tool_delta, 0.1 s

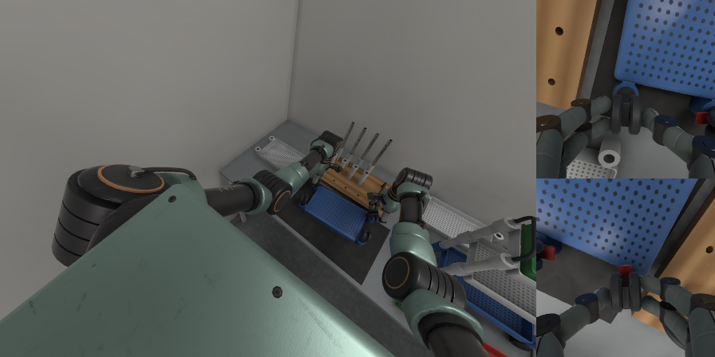R 440 689 305, 0 100 0, 16 0 99, 28, tips 0 -23 145, 12 22 147, -12 23 147. L 222 689 471, 0 100 -1, -46 0 -89, 29, tips 0 24 145, 12 -22 147, -12 -22 147. Base. Head 37 55. Camera 768, 0 82 57, 100 0 0

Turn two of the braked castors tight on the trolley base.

R500500501500500503482t500505500i500495500m500495500 L501499502501500504492t500496500i500505500m500505500 B500500500
